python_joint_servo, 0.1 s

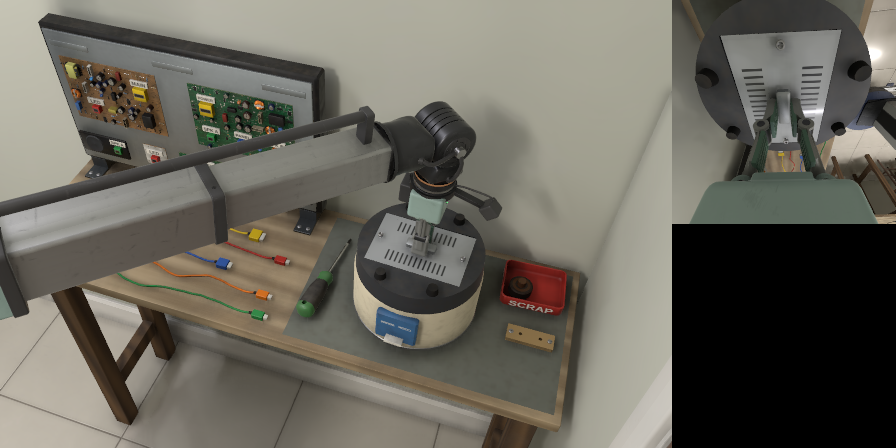R joints 41 85 212 212 1 -87 50, 712 -573 157, 0 3 -100, -100 2 0, 15. Torso joints 707. Base. Camera -15 -709 986, 63 25 -73, 37 -93 0
arm.servo_j([0.718, 1.489, 0.212, 0.212, 0.019, -1.512, 0.867])
arm.gripper.move(0.015)
torso.move(0.707)
base.move(0.000, 0.000, 0.000)

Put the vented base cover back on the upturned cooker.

arm.servo_j([0.718, 1.487, 0.212, 0.212, 0.019, -1.510, 0.867])
arm.gripper.move(0.054)
